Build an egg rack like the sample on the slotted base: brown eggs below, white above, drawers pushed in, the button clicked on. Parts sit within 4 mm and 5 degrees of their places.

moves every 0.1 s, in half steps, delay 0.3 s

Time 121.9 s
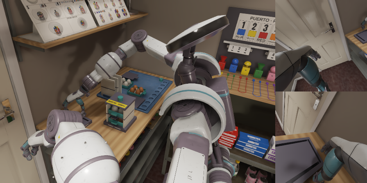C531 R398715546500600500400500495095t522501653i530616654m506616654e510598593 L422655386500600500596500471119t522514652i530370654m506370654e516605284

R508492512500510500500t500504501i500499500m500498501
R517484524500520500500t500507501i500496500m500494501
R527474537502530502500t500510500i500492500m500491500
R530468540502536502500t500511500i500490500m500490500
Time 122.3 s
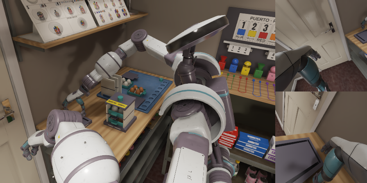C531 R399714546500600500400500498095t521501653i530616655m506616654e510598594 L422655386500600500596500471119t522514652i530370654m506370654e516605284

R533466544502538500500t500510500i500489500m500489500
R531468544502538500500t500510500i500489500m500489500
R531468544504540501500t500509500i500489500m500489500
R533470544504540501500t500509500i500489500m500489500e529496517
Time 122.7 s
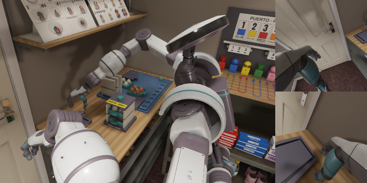C531 R406707556499600501403499525068t522514654i530603655m506602655e518597599 L422654386500600500596500471119t522514652i530370654m506370654e516605284

R531468544504538501500t500509500i500489500m500489500
R533468544504538499500t500509500i500489500m500489500
R532466542502540498500t500510500i500490500
R531468544502540500500t500510500i500494500m500494500
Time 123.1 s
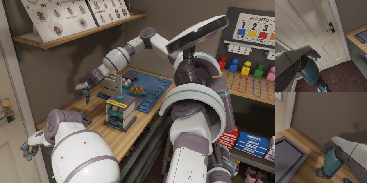C531 R412701564498600503412497548046t522524654i530590655m506590655e525596603 L422655386500600500596500471119t522514652i530370654m506370654e516605284

R531468544504540501500t500504500i500496500m500496500
R533468544504538499500t500504500
R533468544502538498500t500503499i500496499m500498499
R533468546502540498500t500502500i500499500m500499500
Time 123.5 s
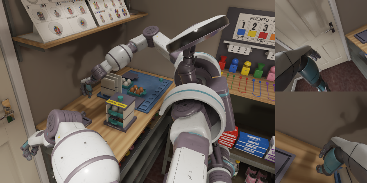C531 R418694573498600505430495571026t522535654i529581655m506581655e530593605 L422655386500600500596500471119t522514652i530370654m506370654e516605284

R531466546504540499500
R531468544504540499500e506494501
R531470544502540498500
R531468544502540498500
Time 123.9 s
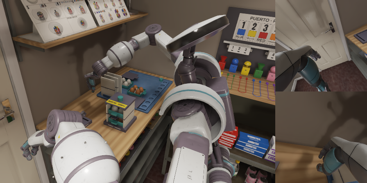C531 R426686584499600507455493589022t522537654i529579655m506579655e533589606 L422655386500600500596500471119t522514652i530370654m506370654e516605284

R531466546504538501500
R531468544504538499500
R533472544502540498500
R531474544502540498500
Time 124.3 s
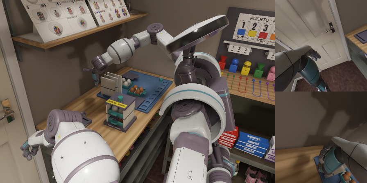C531 R432680592500600508479492597022t522537654i529579655m506579655e536588607 L422655386500600500596500471119t522514652i530370654m506370654e516605284

R531484546502540500500
R529492543502540500500
R531498544502540498500
R529500543502538498500e497488495
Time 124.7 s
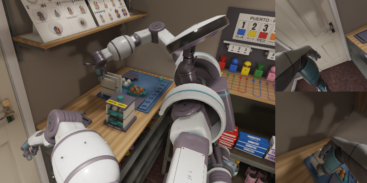C531 R439675601502600509507491599022t522537654i529579655m506579655e538587608 L422655386500600500596500471119t522514652i530370654m506370654e516605284

R528502541502534500500e495486495
R525500536502530500500
R519500527502524498500
R513500517502516498500
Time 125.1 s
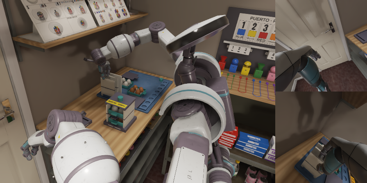C531 R445675610503599510534490594022t522537654i529579655m506579655e538585607 L422655386500600500596500471119t522514652i530370654m506370654e516605284

R505500507
R502500502500502500500
hold
hold
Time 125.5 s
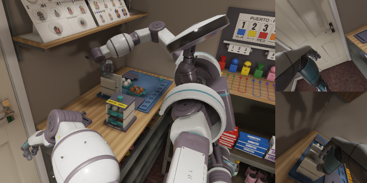C531 R448675615505599510545489589022t522537654i529579655m506579655e538585607 L422655386500600500596500471119t522514652i530370654m506370654e516605284

R500516500500500498500
R502534500e483500492
R502544500e478494489
R500538500
R500530500
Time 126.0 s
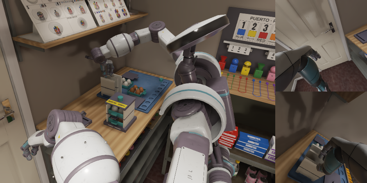C531 R448678615506599510545488588022t522537654i529579655m506579655e536586607 L422655386500600500596500471119t522514652i530370654m506370654e516605284

R502528500
hold
R500506500
hold
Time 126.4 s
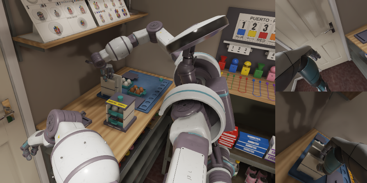C531 R448685615506599510545488588022t522537654i529579655m506579655e534586606 L422655386500600500596500471119t522514652i530370654m506370654e516605284

Rt500504500i500495500m500496500
Rt500506500i500494500m500494500
Ri500493500m500494500
Rt499506500i500493500m500494500
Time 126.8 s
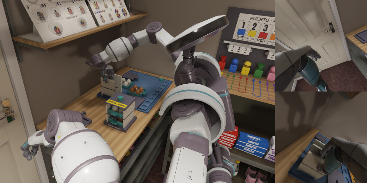C531 R448686615506599510545488588022t522537654i529579655m506579655e534587606 L422655386500600500596500471119t522514652i530370654m506370654e516605284

Rt499505500i500493500m500494500
Rt500501499i500497499m500494499
R500500500t500506498i500496498m500498499
Rt501514496i500492497m500498498
